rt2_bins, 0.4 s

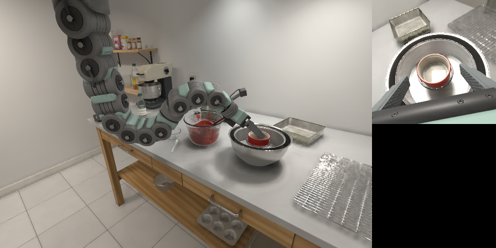R 534 -369 1038, 64 -34 -69, -47 -88 0, 110. Base. Camera -175 -658 1391, 67 63 -40, 67 -74 -5

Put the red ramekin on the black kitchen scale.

0 150 116 105 128 128 128 0 128 128 128
